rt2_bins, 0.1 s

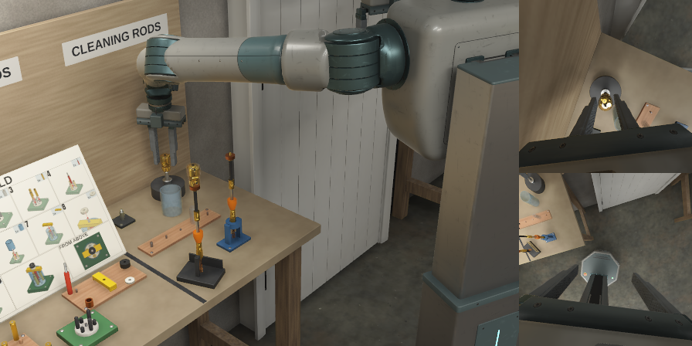R 362 -28 456, 0 0 -100, 0 -100 0, 128. L 711 458 113, 0 0 -100, -58 -82 0, 40. Base. Camera -1003 885 1032, 81 -34 -48, -40 -92 -2

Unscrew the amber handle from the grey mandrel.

0 128 128 128 128 128 128 0 128 128 128 128 128 87 175 128 128 128
